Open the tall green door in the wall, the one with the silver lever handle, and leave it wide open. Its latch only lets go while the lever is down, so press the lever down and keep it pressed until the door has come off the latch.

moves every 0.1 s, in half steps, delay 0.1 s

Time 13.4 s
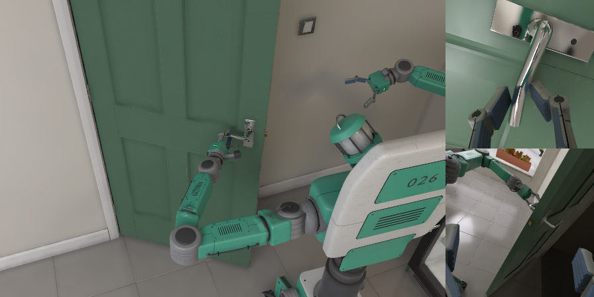C544 R636774612411528465459482590116e757769586 L513817593535501594547587482025e480813458

L462486401498518492500
L465486412498516492500
L470486426500514491500
L474486439500512491500
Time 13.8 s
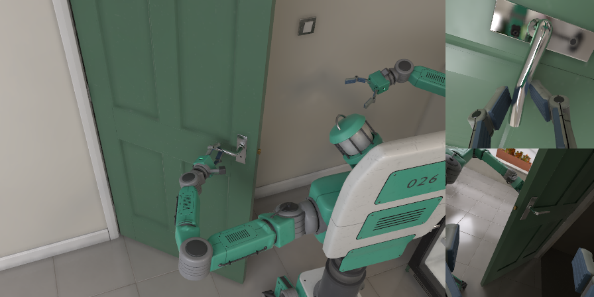C544 R636774612411528465459482590116e757769586 L503817573548501588543587475024e489805442

L479486448498510492500
L484486459498508492500
L491486469498506492500
L498486479
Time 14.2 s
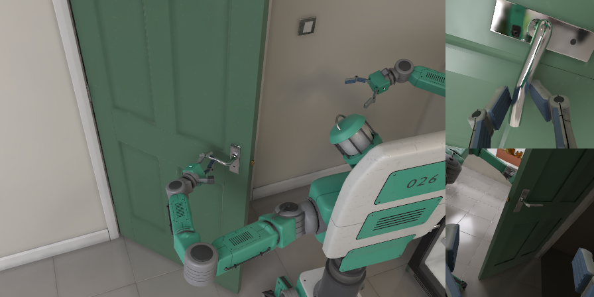C544 R636774612411528465459482590116e757769586 L496817562555501584541587472024e493803436

L501486484498502492500
hold
hold
hold
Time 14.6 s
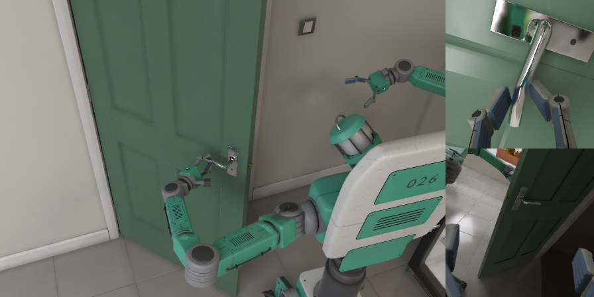C544 R636774612411528465459482590116e757769586 L494817560556501583541587471024e493803436

hold
B498503498
B494506496
B490511494
B486515491
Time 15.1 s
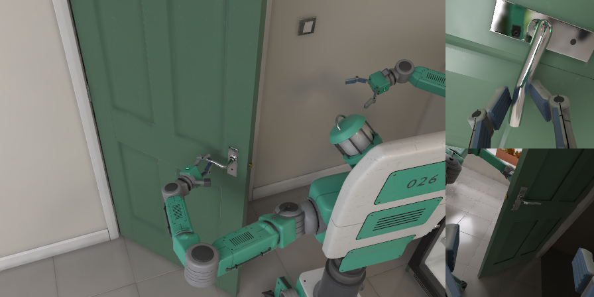C544 R637774611410528465460482590116e757769584 L495817560556501583540587471024e492803435

B482519489
B479523486
B476526484
B472530482
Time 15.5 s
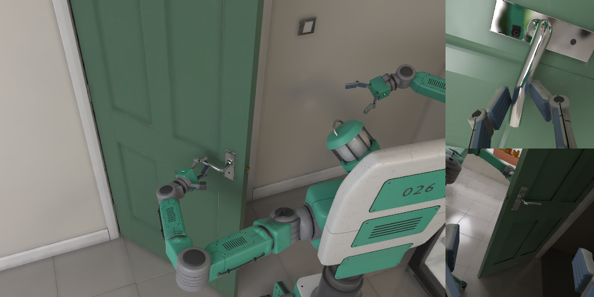C544 R634774602409528468462482591116e754769572 L491817555559501580539587470024e485803431

B468533480
B466537478
B464540476
B461543474
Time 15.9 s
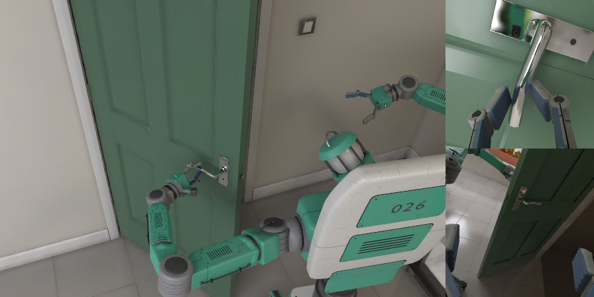C544 R630774584407528474469482593116e745769542 L484817546565501576537587467024e467803422

B458546472
B456548471
B454551470
B452552469
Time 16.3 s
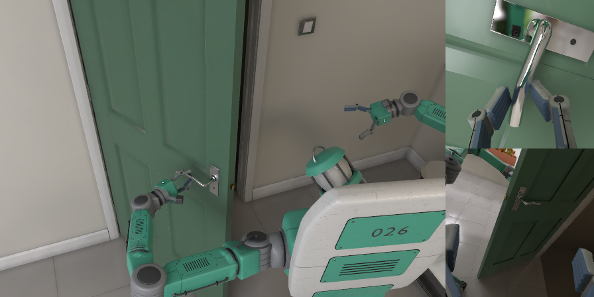C544 R623774565406527481475482595116e737769519 L476817538570501571535587464024e452803416

B451554467
B450556466
B449557466
B448558466
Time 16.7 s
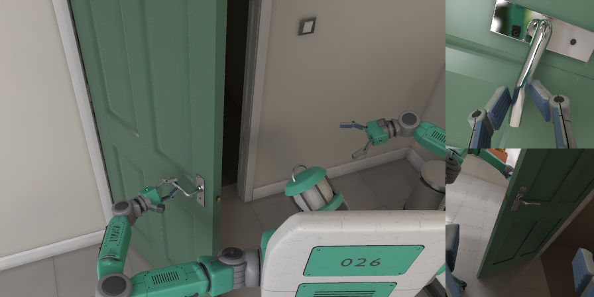C544 R613774541404527490484482597116e722769484 L463817527577501564531587461024e428803409

B448558465
B448558465
B448558465
B448557466
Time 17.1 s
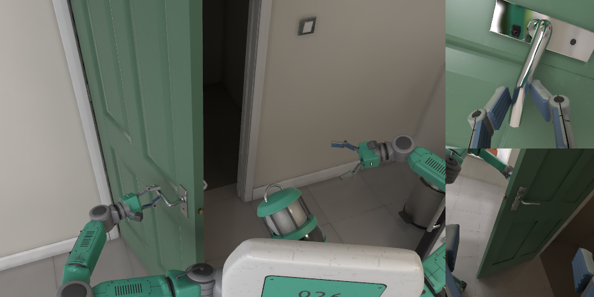C544 R599774516404528499494482598116e702769449 L449817517583501555526587458024e402803403

B449556466
B450555467
B452554468
B453553469
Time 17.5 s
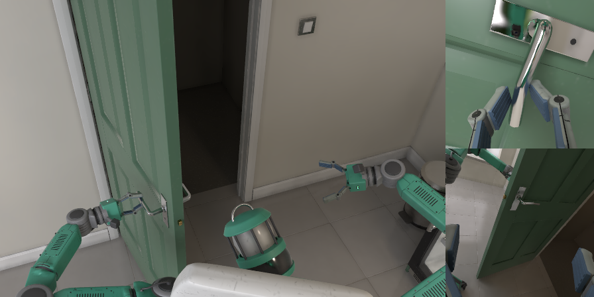C544 R583774493404528509504482598116e679769416 L434817508589501546522587456024e376803400

B454550470
B456548471
B459545472
B461543474
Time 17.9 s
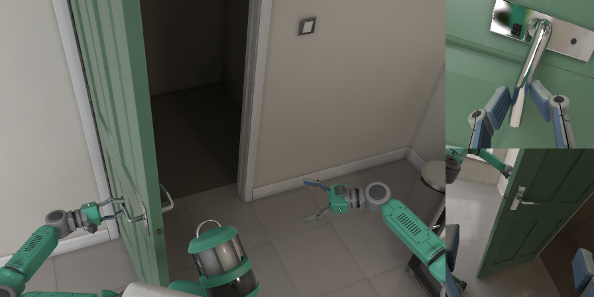C544 R566774473405528517512482598116e655769389 L419817502592501538518587454024e352803399

B464540476
B466537478
B469533480
B473529482
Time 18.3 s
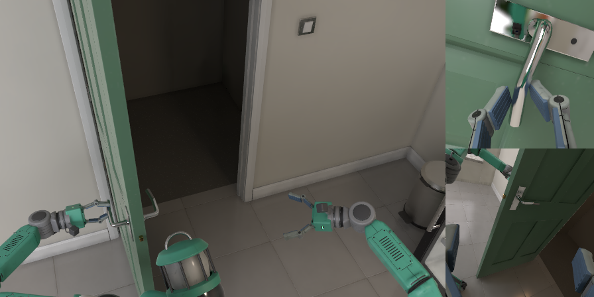C544 R552774459407528524519482596116e635769368 L408817498595501531515587453024e333803401

B477526484
B479522487
B482518489
B487514491
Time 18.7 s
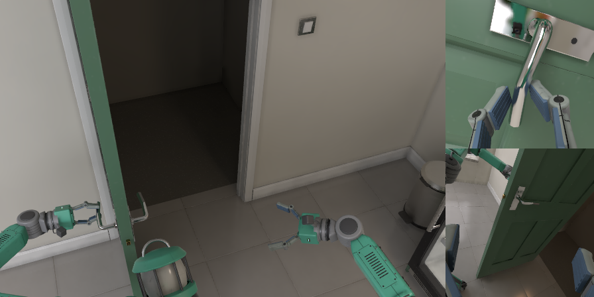C544 R542774450408528528524482595116e620769355 L400817496596501527512587453024e320803402

B491510494
B494506497
hold
hold
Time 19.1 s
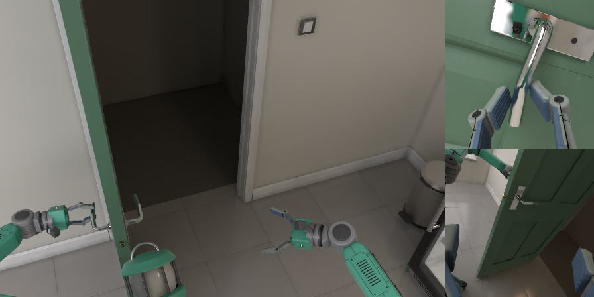C544 R538774447409528530526482595116e614769350 L396817495597501525512587452024e315803403

hold
L503496497500500500516
hold
L499496497
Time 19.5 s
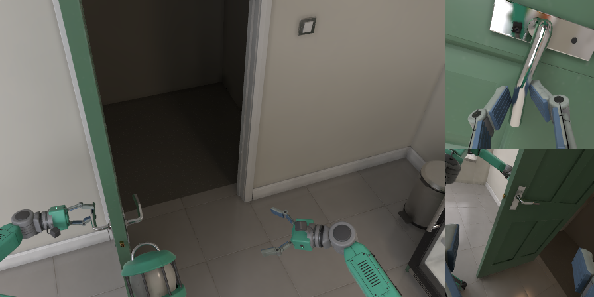C544 R538774447409528530526482595116e614769350 L396817495597501525511588454023e315803403

hold
hold
hold
L497500497498500499540
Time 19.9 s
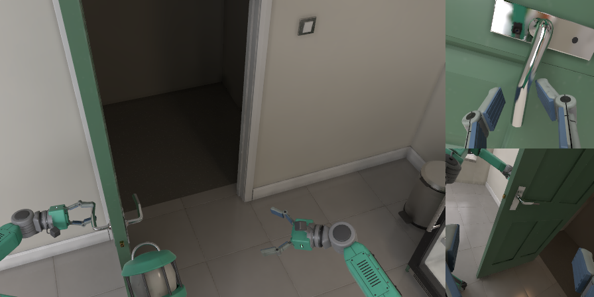C544 R538774447409528530526482595116e614769350 L396816495597501525511588454040e315803403

L482498492498500499540
L462496483500500500540
L440496467500500500538
L426496454
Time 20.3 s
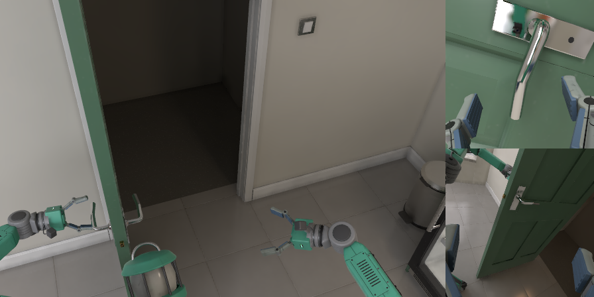C544 R538774447409528530526482595116e614769350 L392817494597501525512587452093e315802400

L426496441
L435496434e510482434
L453496438
L470496449
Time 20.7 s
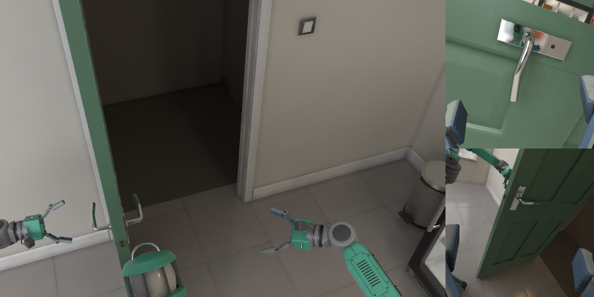C544 R538774447409528530526482595116e614769350 L377817483597501526512587452116e316799387

L488496473
L498498490
hold
hold
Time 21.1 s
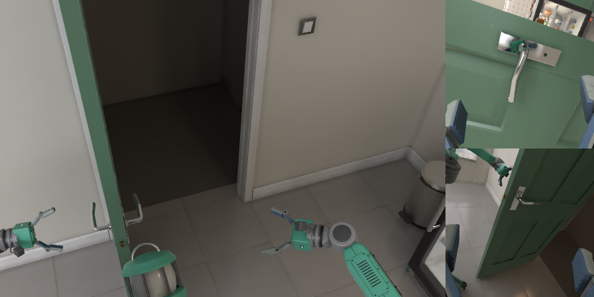C544 R538774447409528530526482595116e614769350 L373817477597501525512587452116e317798380

hold
hold
L503498499
L503500499
L503500497
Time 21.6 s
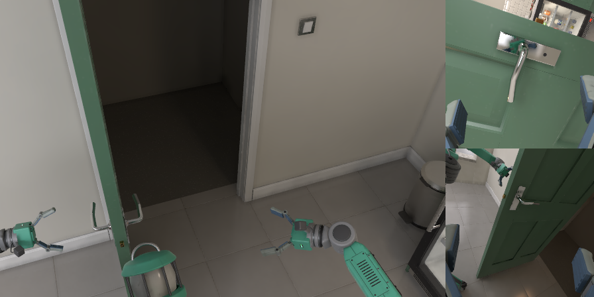C544 R538774447409528530526482595116e614769351 L373817477597501525512587452116e317798381

hold
hold
hold
hold
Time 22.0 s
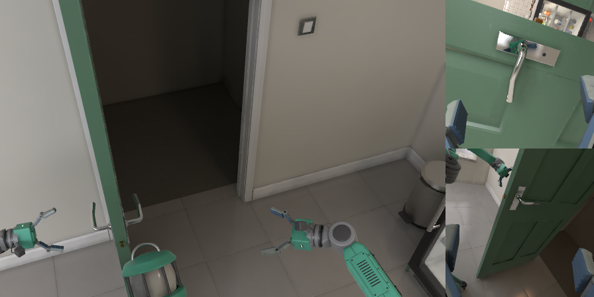C544 R538774447409528530526482595116e614769350 L373817477597501525512587452116e317798381

hold
hold
hold
hold
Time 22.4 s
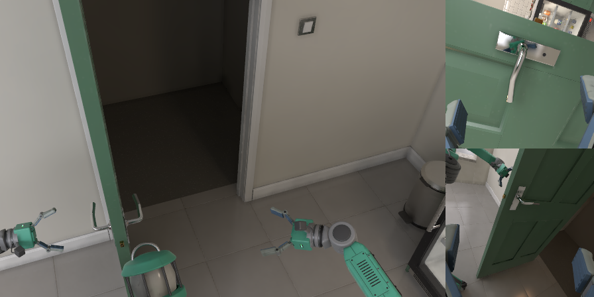C544 R538774447409528530526482595116e614769350 L373817477597501525512587452116e317798381

done
